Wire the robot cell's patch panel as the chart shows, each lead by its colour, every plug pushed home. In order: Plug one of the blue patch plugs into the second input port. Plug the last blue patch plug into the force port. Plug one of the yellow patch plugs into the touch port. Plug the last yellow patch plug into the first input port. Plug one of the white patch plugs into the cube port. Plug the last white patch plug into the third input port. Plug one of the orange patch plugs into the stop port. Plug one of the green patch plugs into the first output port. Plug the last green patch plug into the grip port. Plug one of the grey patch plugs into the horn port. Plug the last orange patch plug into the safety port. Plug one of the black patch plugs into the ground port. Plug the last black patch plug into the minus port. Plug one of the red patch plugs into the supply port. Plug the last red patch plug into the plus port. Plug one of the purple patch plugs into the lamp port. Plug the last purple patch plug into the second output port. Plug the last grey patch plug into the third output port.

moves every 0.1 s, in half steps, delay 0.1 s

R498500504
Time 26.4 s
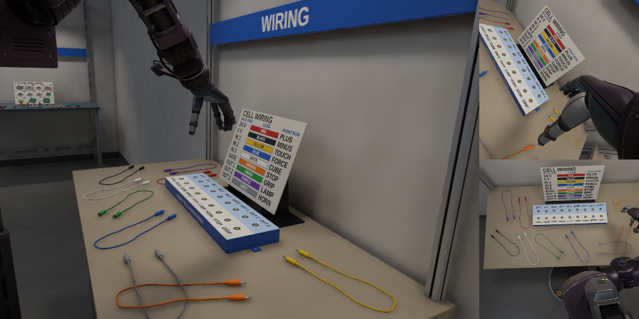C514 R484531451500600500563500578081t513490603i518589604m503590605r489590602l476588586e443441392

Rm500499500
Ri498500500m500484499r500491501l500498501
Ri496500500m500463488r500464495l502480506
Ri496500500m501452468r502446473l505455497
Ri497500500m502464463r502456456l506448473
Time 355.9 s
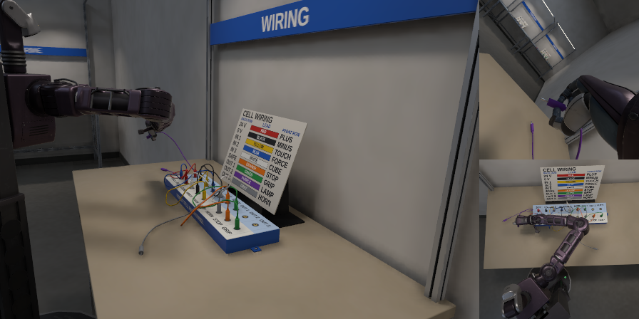C514 R408567599487583555452447570003t515527590i515548591m506538552r491536547l482535543e438524495

B433481500
B437482500
B443484500
B451486500
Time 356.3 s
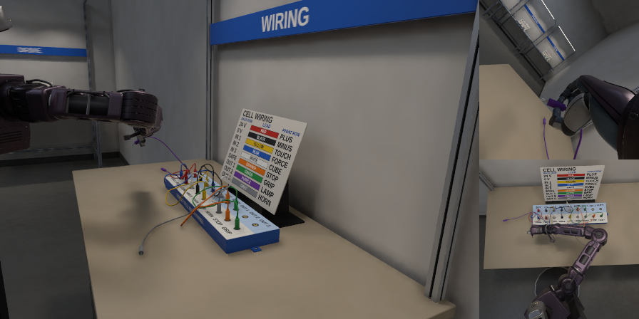C514 R405567571487583555452447569003t515527590i515548591m506538552r491536547l482535543e435524468

B458488500
B468491500
B479494500
hold
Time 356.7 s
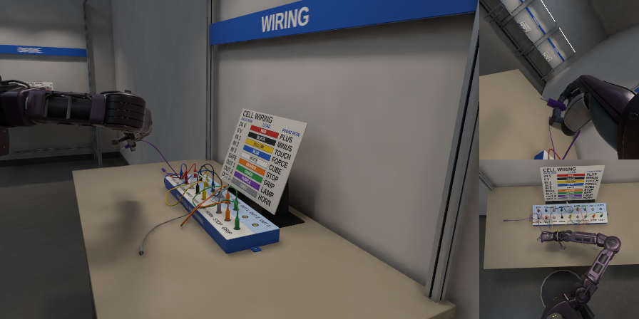C514 R403567555487583555452447569003t515527590i515548591m506538552r491536547l482535543e433524454

hold
hold
hold
hold
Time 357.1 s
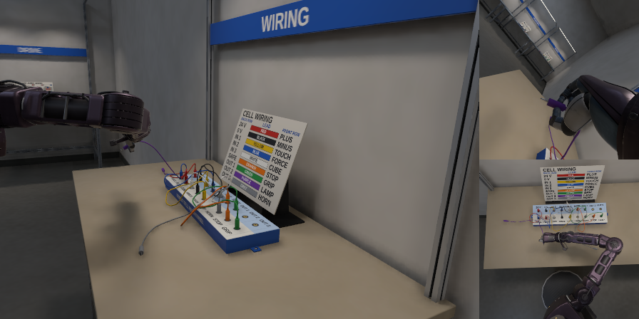C514 R403567555487583554452447570003t515527590i515548591m506538552r491536547l482535543e433524453

hold
hold
hold
R512506508506502492500
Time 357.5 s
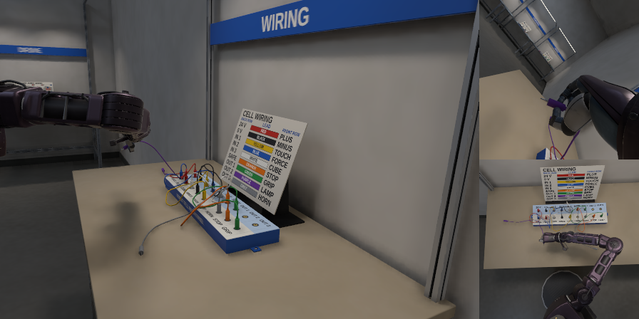C514 R403567554487583555452447570003t515527590i515548591m506538552r491536547l482535543e433524453

R528512511515502483500
R553518506517504475500
R570520494514504471500t501509496i502491495
R584516479511506468500t501508497i502492496
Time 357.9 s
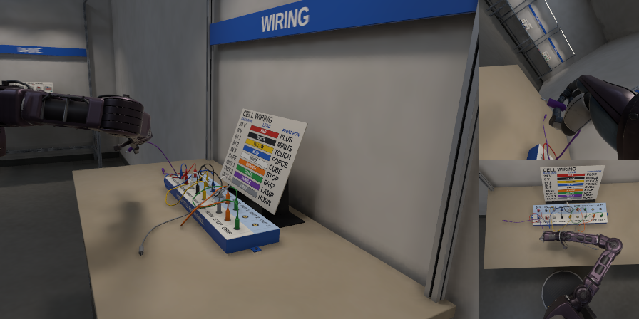C514 R410570556497579561447447566003t515527590i515548591m506538552r491536547l482535543e433527451

R593512465508506466500
R595506453505508467500
R594502444505508467500
R591500438504510469500
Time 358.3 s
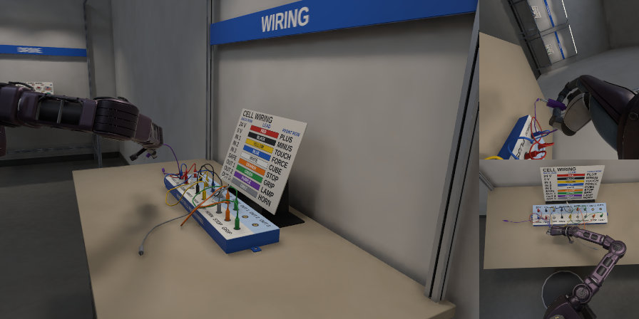C514 R429572549516575565439456566003t515527590i517548591m506538552r491536547l482535543e431526443

R589500437503510468500
R588502434500510469500
R588504434501508467500
R588508434501508467500
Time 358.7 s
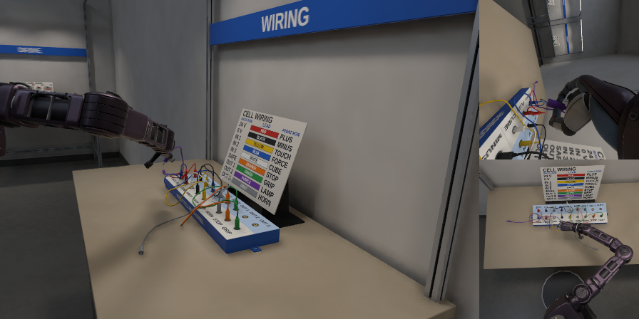C514 R447572537535568564436467569003t515527590i517548591m506538552r491536547l482535543e428522435

R589512437501508467500
R587522440500508469500
R586530447498506468500
R580544459498504468500
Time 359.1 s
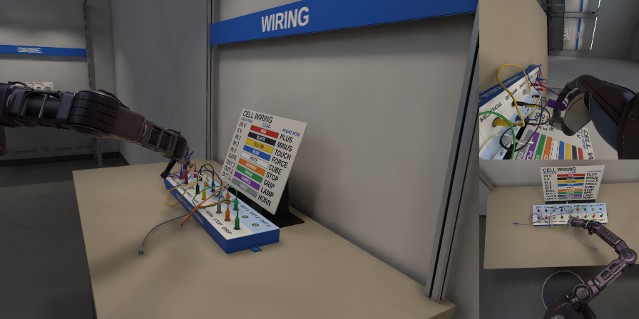C514 R464574524551559563433481572003t515527590i517548591m506538552r491536547l482535543e426522432

R574554472497504470500
R561564490495502473500t502509496i500491495
R546566502495502479500t502511495i500490494m500500501
R530560512494500486500t502513494i501488493
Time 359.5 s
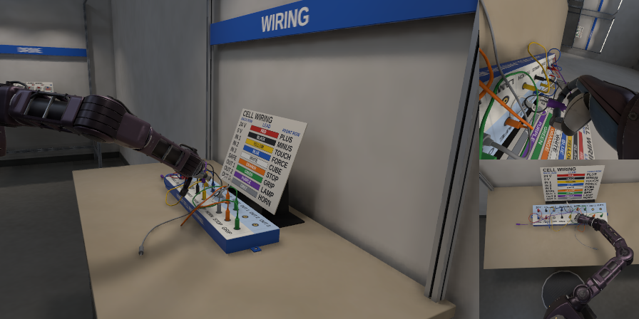C514 R478585520562549561432494573003t515527590i516547591m506538552r491536547l482535543e429526439

R517548515496500489500t502515493i502487492
R508528511t503516492i502485490
R500512504t501513494i502488493m500500499
Rt501508497i502491496
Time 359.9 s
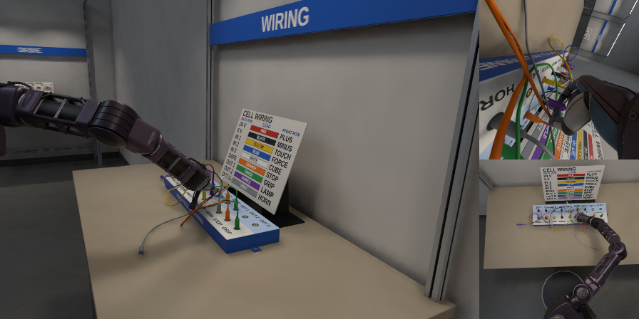C514 R482593522565547560432500573002t515528590i515547591m506538553r491536547l482535543e431529445

hold
Rt501509496
hold
hold
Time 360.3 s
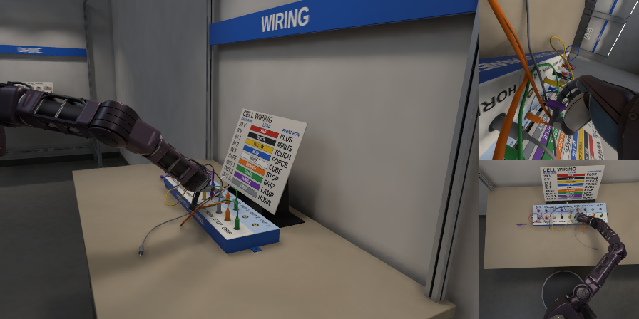C514 R482593522565547560432500573003t515528590i517548592m506538552r491536547l482535543e431529445

hold
hold
R499500502
hold
hold
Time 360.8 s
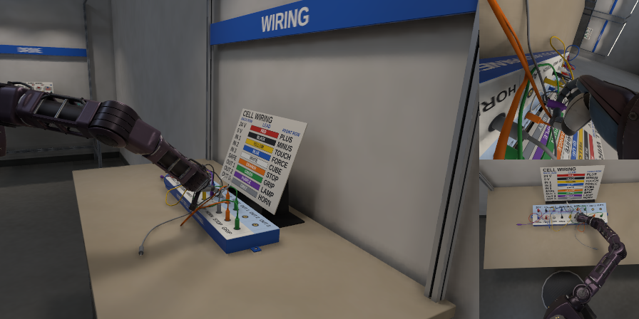C514 R482593522565547560432500573003t514528590i518548592m506538552r491536547l482535543e431529445

hold
R498506504505498507500
R499512506511496514500
R500518509515496519500
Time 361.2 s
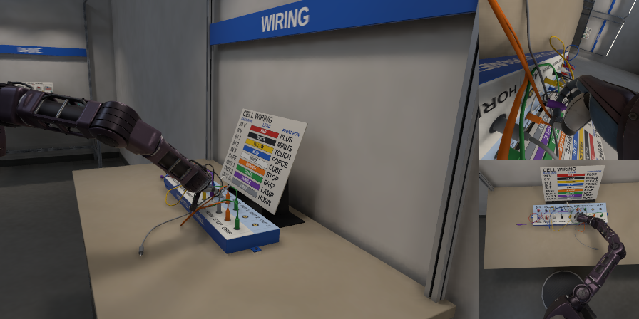C514 R482594522562547562431495572003t514528590i518548592m506538552r491536547l482535543e432530448

R500518509515498519500e507520544
R499512506512498512500
hold
hold
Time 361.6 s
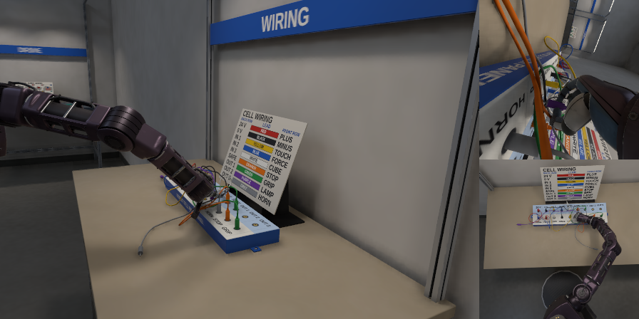C514 R482597524557548567431483570003t514528590i518548592m506538552r491536547l482535543e433533453

hold
hold
R497504501
R496508503
R496510503
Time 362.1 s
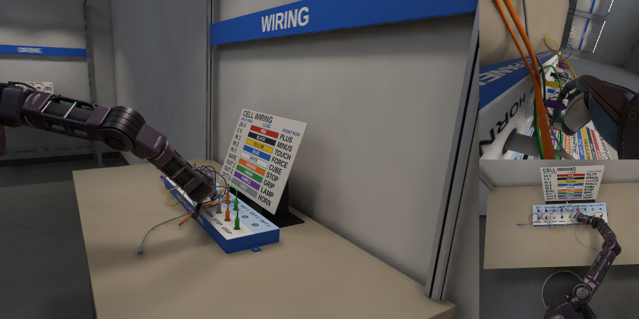C514 R482597524557548567431483570003t514528590i518548592m506538552r491536547l482535543e433533454

R499508502
R499506502
R497506501
hold
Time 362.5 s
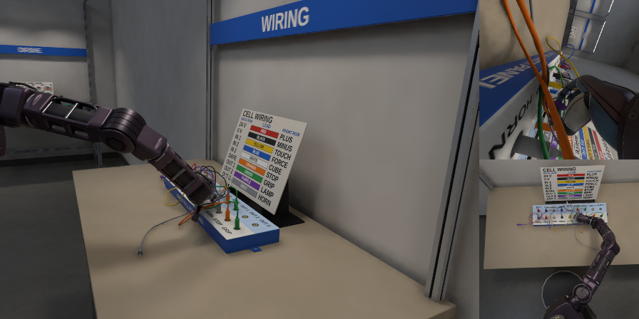C514 R482599524557548567431483570003t514528590i518548592m506538552r491536547l482535543e433534455

R498504499
Rt502511495i500489493m500500501
Rt502513494i500487492
Rt503515493i501485491
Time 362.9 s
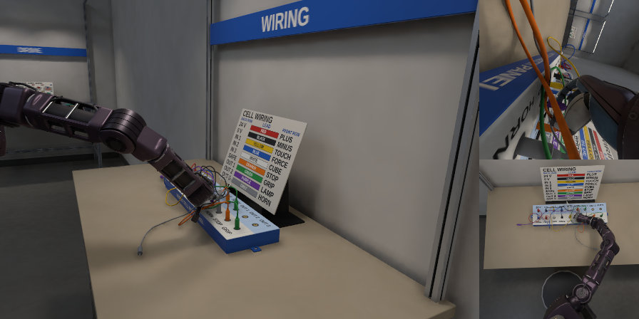C514 R482599524557548567431483570002t513528590i517548592m506538552r491536547l482535543e433535456

Rt504516491i502484489
Rt504517490i502482488
Rt504518489i503482487
Ri504482487
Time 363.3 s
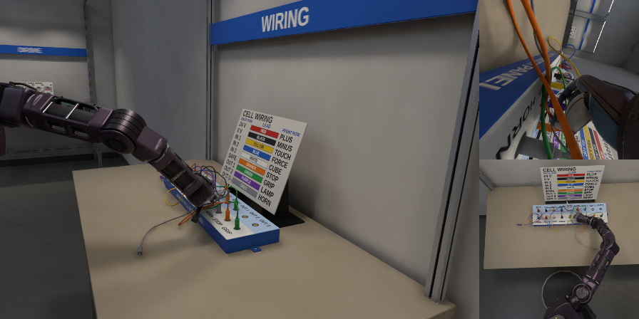C514 R482600524557548567431483570002t513529590i516547592m506538553r491536547l482535543e433535455

hold
hold
hold
R496468503
